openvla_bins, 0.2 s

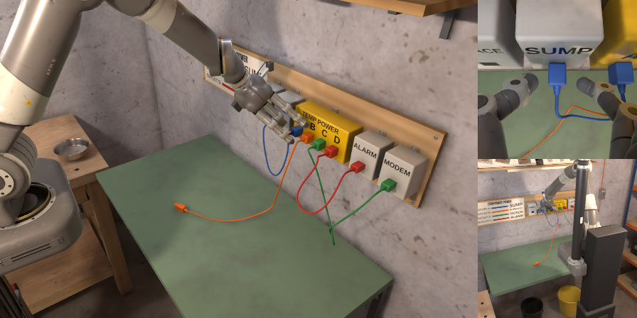R 104 -127 1093, 54 46 70, 53 47 -71, 48, tips 0 -37 176, 30 124 158, 0 35 177, -30 123 158. Camera 887, -1 -83 -57

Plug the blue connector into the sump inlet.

111 123 113 128 124 125 69 128 129 128 128 128 128 128 128 128 128 129 127
